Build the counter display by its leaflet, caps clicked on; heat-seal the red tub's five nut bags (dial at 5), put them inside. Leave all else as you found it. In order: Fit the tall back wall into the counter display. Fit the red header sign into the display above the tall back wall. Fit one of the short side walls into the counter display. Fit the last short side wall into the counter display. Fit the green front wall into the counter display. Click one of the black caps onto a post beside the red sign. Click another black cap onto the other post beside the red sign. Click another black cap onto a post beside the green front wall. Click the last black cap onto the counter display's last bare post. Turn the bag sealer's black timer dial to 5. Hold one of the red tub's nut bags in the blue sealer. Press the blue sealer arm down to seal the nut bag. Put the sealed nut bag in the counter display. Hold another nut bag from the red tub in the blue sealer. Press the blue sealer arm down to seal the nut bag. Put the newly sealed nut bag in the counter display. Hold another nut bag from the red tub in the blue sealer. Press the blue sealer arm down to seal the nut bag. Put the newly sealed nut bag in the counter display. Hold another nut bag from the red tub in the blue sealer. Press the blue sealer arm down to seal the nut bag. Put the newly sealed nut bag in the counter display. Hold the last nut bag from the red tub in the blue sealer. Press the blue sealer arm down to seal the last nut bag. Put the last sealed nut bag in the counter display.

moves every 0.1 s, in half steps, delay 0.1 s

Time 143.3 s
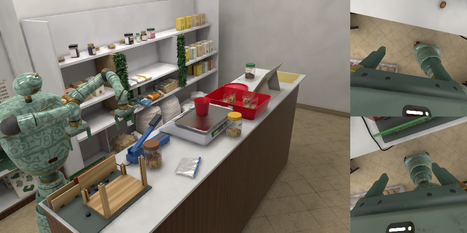C526 R354704581499600500435499424110e297645536 L407712648500600500435500424110e373642710

hold
R498496500 L498496500e498490498
R498486502e496480506 L498486502e492468494
R498472502e493464510 L498472502e489446489
R498460502e491452512 L498460502e489434487
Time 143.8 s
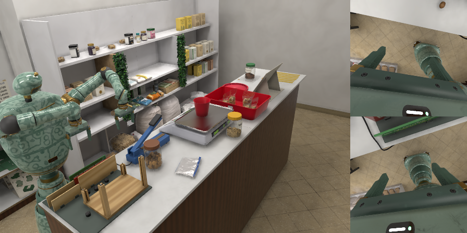C526 R354701581499600500435499424110e297641537 L407709648500600500435500424110e371636709

R498450500e491446512 L498450500e489430487
R498442500e489442513 L498442500e487430489
R498452500e491450510 L498452500e490440491
R500456500e493454510 L500456500e492446494
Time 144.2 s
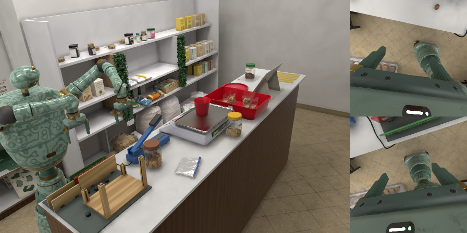C526 R354690581499600500435499424110e295630539 L407698648500600500435500424110e369622706

R500460500e496458508 L500460500e494450494
R500458500e496458508 L500458500e494452496
R498462500e496460506 L498460500e496454496
R498460500e496458506 L498458500e496452496
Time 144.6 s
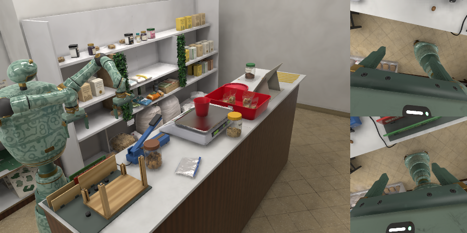C526 R354681581499600500435499424110e294621541 L407689648500600500435500424110e368611705

R498458500e496456506 L500458500e496452496
R500456500e496456508 L500458500e496452496
R500460500e496458506 L498460500e496454496
R500460500e496458506 L500458500e496454496
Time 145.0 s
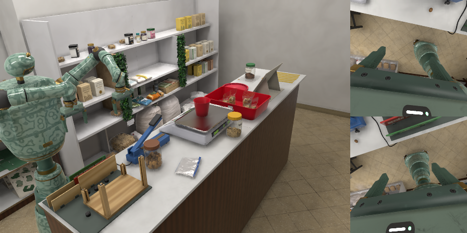C526 R354673581499600500435499424110e293612542 L407681648500600500435500424110e367601704

R500458500e496458506 L500458500e496454496
R500458500e498458506 L500460500e498456496
R498462500e498458504 L498462500e498456496
R498468500e498460504 L498466500e500458496
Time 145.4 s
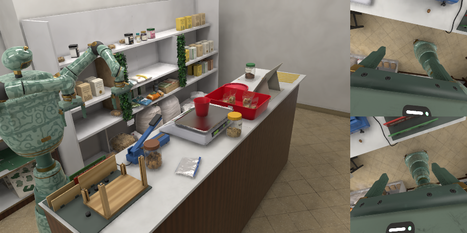C526 R354664581499600500435499424110e292603544 L407672648500600500435500424110e367592703

R500478500e500470502 L500476500e502466496
R500488500 Le502480496
hold
hold
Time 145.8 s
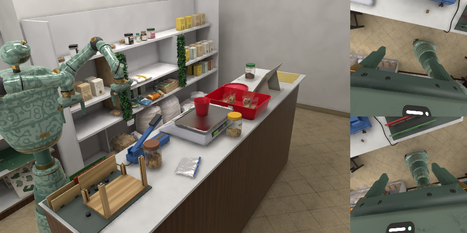C526 R354662581499600500435499424110e292599544 L407670648500600500435500424110e367587702

hold
hold
hold
R500498502 L498498500
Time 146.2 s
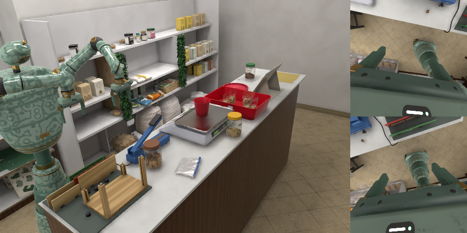C526 R354661581499600500435499424110e292599544 L407669648500600500435500424110e367587702

R500500506504502498500
R499498512510504499500e496500494
R499498520516506497500e494500492
R501494526520508495500e493498490
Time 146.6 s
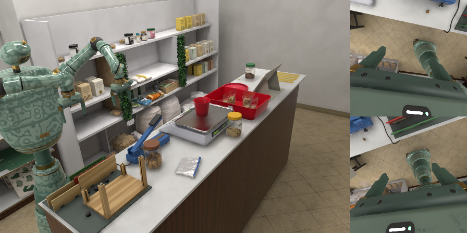C526 R354661583500600506433505426110e292599543 L407669648500600500435500424110e367587702

R502492534526510496500e491504483
R504488542532514496500e489504481
R503482548538518496500e487506477
R507472550544522497500e485506475
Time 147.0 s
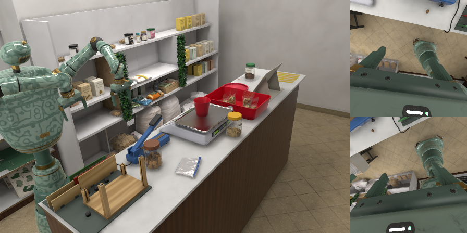C526 R355659592505596528426523436110e290599539 L407669648500600500435500424110e367587702

R509462555550528497500e482508471
R513452555556534497500e480510469
R517438551562538500500e478510467
R523426545566542504500e476512467
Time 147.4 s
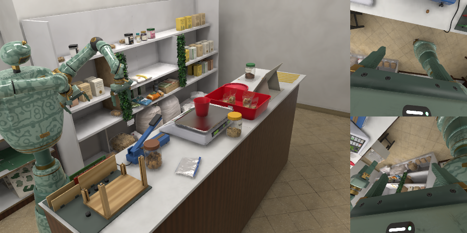C526 R358649603517578560415542468110e286601533 L407669648500600500435500424110e367587702

R528412534572548508500e474514464
R535402516575554512500e470514462
R540396496579558517500e470516462
R546396473583560521500e468518462
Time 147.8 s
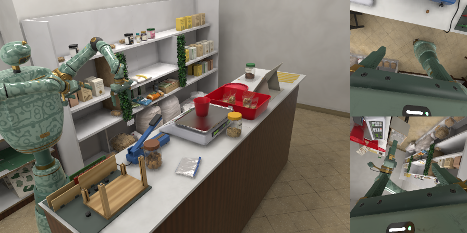C526 R365630608539543581410536525110e280603527 L407669648500600500435500424110e367587702

R549402447585564527500e464518462
R551414421586566533500e462520462
R548430397588568537500e462522464
R541454376588568541500
